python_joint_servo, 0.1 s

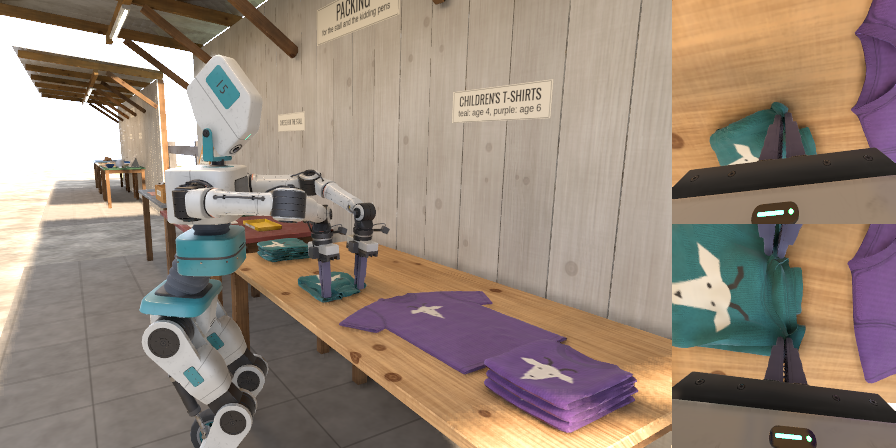R joints 93 25 -104 106 -95 78 51, 425 -84 21, 7 -4 -100, 50 -86 7, 3. L joints 94 0 -113 56 -72 78 82, 536 19 17, -6 4 -100, 50 -86 -7, 6. Torso joints 295. Base. Camera 461 -1517 506, 0 98 -18, 100 0 0
right.servo_j([1.617, 0.445, -1.821, 1.844, -1.667, 1.370, 0.886])
right.gripper.move(0.003)
left.servo_j([1.641, 0.006, -1.973, 0.975, -1.256, 1.356, 1.431])
left.gripper.move(0.006)
torso.move(0.295)
base.move(0.000, 0.000, 0.000)

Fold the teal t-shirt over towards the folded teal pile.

right.servo_j([1.615, 0.443, -1.822, 1.841, -1.667, 1.369, 0.884])
right.gripper.move(0.005)
left.servo_j([1.636, 0.005, -1.976, 0.978, -1.260, 1.349, 1.435])
left.gripper.move(0.007)
